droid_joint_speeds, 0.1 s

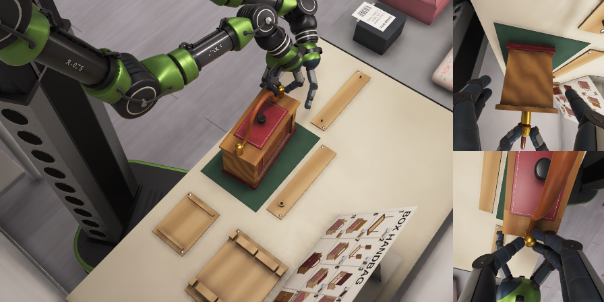R joints -53 20 68 -36 -68 -115, 457 180 966, 1 0 -100, -100 6 -1, 10, tips 0 -14 145, 12 14 147, -12 13 147. L joints 26 16 45 66 -77 129, 466 215 896, -27 -76 -59, 94 -33 0, 120, tips 0 69 145, 12 -68 147, -12 -68 147. Torso joints 836. Base. Camera 551 -637 2039, -15 48 -86, 97 24 -4

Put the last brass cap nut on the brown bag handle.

[-0.08, 0.31, -0.46, -0.34, -0.87, 1.48, 1.00, 0.000, 0.000, 0.000, 0.000, 0.000, 0.000, 0.000, 0.000, 0.000, -0.07, -0.04, -0.05, 0.05, 0.09, -0.06, 0.05, 0.000, 0.000, 0.000, 0.000, 0.000, 0.000, 0.000, 0.000, 0.000, 0.000, 0.000, 0.000, 0.00]
